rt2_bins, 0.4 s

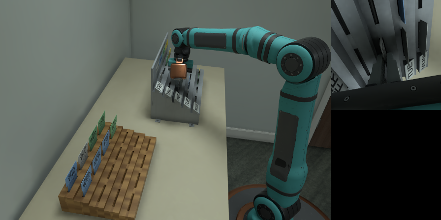R 491 -435 138, 0 13 -99, -100 6 0, 6. Base. Camera 473 739 812, 5 -82 -58, -99 -9 4

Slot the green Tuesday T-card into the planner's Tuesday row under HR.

0 130 132 152 128 128 128 236 128 128 128
